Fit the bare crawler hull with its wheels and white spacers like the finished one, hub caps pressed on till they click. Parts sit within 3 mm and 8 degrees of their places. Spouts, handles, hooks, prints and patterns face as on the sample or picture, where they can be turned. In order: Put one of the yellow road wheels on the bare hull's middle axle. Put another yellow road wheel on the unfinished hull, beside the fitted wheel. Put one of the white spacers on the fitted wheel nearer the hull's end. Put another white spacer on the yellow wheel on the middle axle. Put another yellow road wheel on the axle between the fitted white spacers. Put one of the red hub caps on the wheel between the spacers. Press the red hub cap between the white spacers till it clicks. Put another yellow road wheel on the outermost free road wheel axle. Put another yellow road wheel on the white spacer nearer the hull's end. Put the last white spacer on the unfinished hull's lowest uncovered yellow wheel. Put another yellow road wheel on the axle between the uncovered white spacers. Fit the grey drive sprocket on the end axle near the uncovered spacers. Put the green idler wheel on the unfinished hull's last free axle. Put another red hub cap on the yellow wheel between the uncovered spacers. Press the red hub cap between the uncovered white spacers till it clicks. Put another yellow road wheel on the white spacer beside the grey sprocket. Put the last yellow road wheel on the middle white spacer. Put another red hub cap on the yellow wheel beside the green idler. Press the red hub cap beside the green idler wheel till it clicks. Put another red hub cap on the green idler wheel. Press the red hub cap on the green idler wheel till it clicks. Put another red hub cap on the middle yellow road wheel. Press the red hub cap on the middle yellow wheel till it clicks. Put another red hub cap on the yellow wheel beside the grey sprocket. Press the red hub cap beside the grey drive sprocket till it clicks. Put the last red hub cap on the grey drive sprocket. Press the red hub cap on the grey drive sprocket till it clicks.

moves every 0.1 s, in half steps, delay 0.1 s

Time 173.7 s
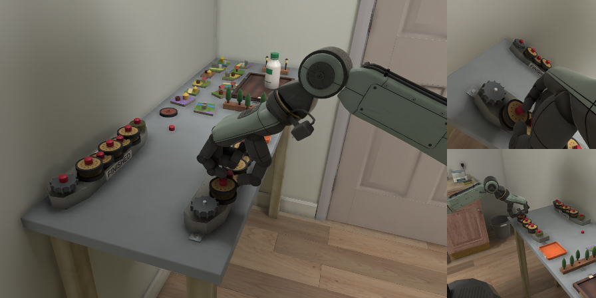C530 R508601392495600501405495531008t522536629i524575625m508553589r487549579e614560345

R514542492
R511530495i497506512
R509514496i497507512
R506500498i498507510
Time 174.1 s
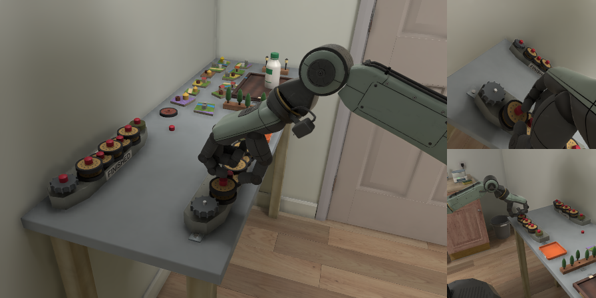C530 R508599391496600501405496531008t522536629i524574629m508553589r487549579e614560345

R502490499
R498488504
R494490512i499505502
R486492528500502500500i500502499
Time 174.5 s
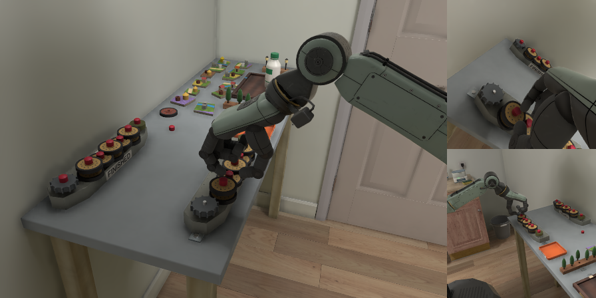C530 R509596392500600500405500531011t522536629i522581638m508553589r487549579e612560346

R475494548500504500500i501497494
R465496570500506500500i501495494
R458498585500506500500i501496495r500500501
R456500592500506500500m500500501
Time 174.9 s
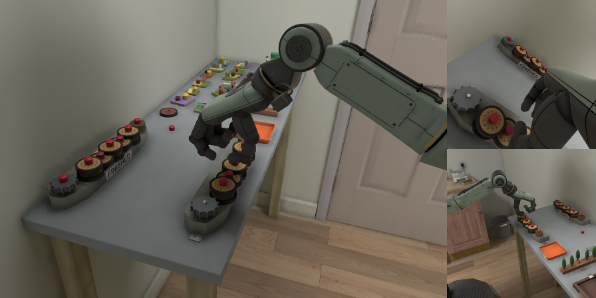C530 R502595404500600500406500534010t522536629i523578632m508553589r487549579e604560351

R456500592502508499500
R457500591502508499500
R457498591501508502500
R456498592501508502500
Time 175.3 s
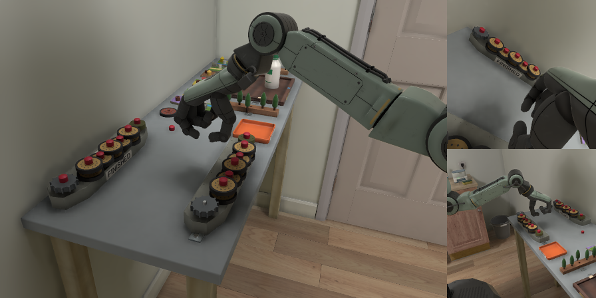C530 R493595424500600499408501539009t522536629i523577631m508553590r487549580e589558363

R454500593503508500500
R455500590503508500500
R455500590501508502500
R455508590501506502500
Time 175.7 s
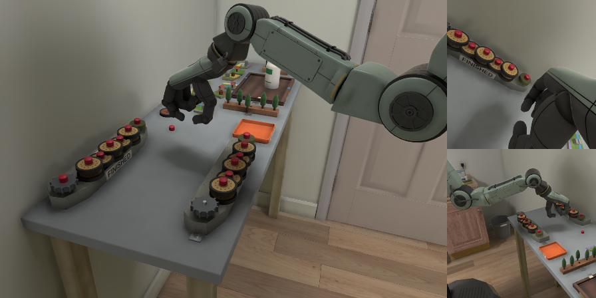C530 R481595447501600499411501545009t522536629i523577631m508553590r487549580e573550381

R458516588503506500500
R464524576503506500500
R469530562504506502500
R473532552502506503500
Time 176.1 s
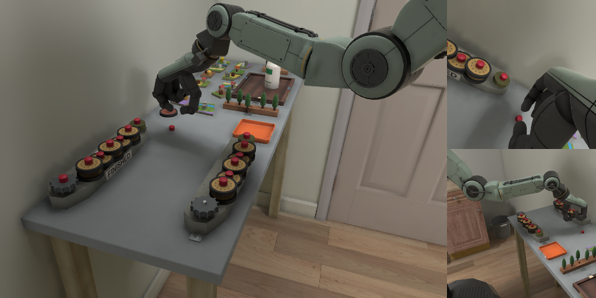C530 R474600463501600499412501548009t522536629i523577631m508553590r487549580e564542391

R480530540
R486526528503502500500
R492516513
hold
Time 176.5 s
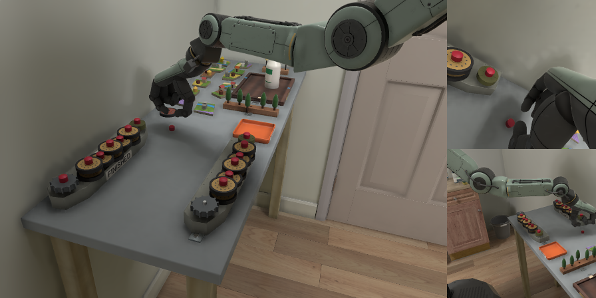C530 R470606471501600500413501550009t522536629i523577631m508553590r487549580e557533400

hold
hold
R498524501
R498544501
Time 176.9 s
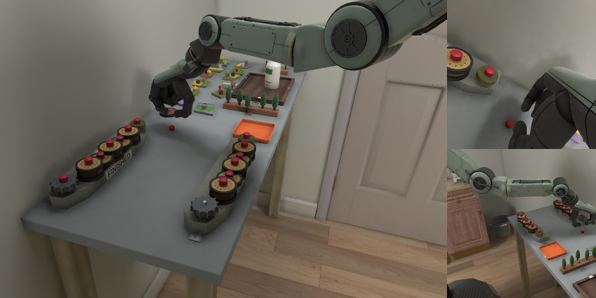C530 R470606471500600500413500550009t522536629i523577631m508553590r487549580e558533399

R500546500
R500538500i500498500
R500524500t500504500i500495500
R500514500
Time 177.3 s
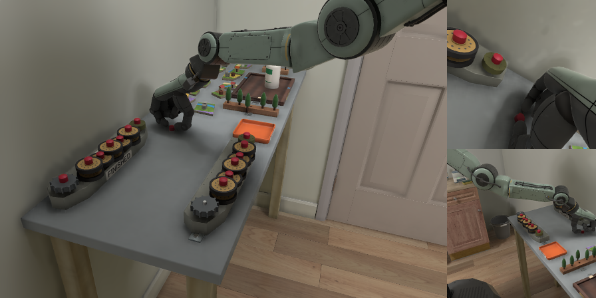C530 R470616471500600500413500550008t522537629i524575631m508553590r487549580e555529402

Ri501495500
Ri500495500
Rt500498499i500499499m500500499r500500499
Rt500501498i500498499m500500497r500500497
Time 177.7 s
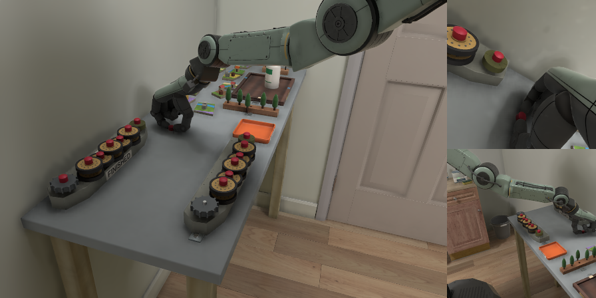C530 R470616472500600501413500550004t522539629i524571631m508553590r487549580e554529403

Rt501502498m500499496r500500496
Rt501504498i501497499m500500496
R502498499t501504499i501496499m500500496r500500496
R500490497m500500496
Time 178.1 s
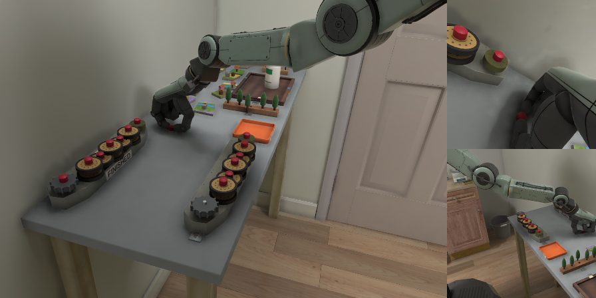C530 R470616471500600500413500550003t522540628i525570630m508553585r487549576e555529402

R499482496m500500496r500500497
R502478489m500500496r500501497
R507474475t500504499i500496499m500500496r500501497
R510468466m500500496r500501497
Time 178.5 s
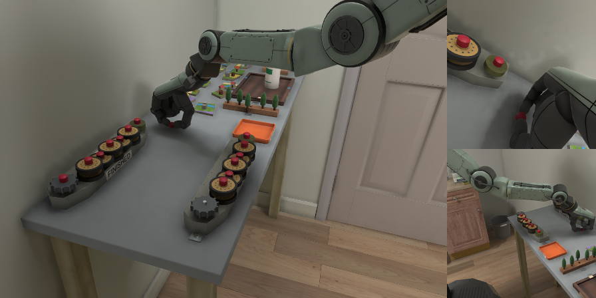C530 R470613469500600500413500550003t522540628i525570630m508553580r487549572e557532400

R512466459m500500497r500501497
R517464448
R518462440t501504499m500501498r500501498
R519462431
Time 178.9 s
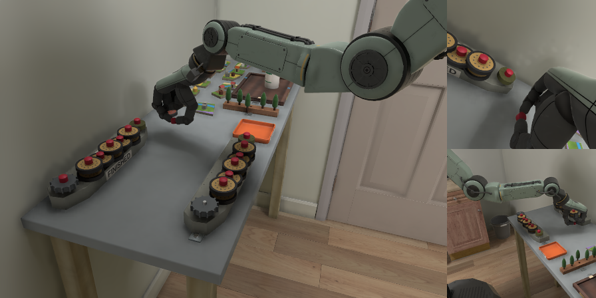C530 R474603457500600501414499550003t522540628i524570631m508553577r487551569e566544387

R521464420
R523472413
R525486412
R525496412
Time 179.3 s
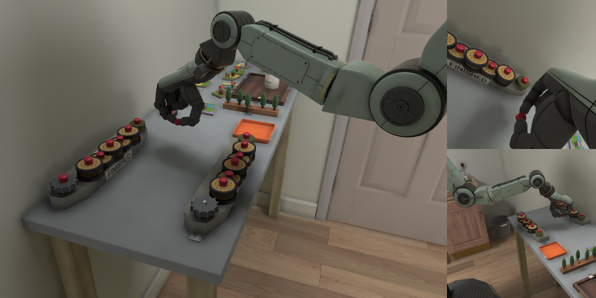C530 R479597439500600501414499550003t522540628i524570631m508554576r487551568e575552374

R523500413
R525502412
R525502412
R523502413
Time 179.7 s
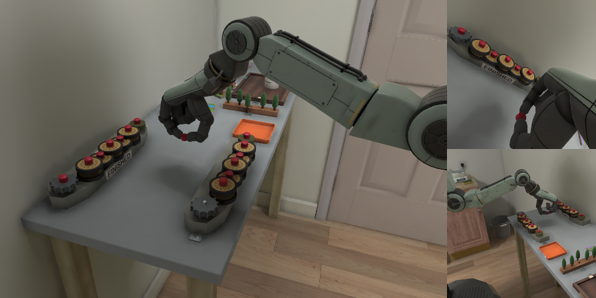C530 R485597420500600501414499550003t522540628i524570631m508554576r487551568e585557363

R523502413
R525502412
R525500412
R523500413
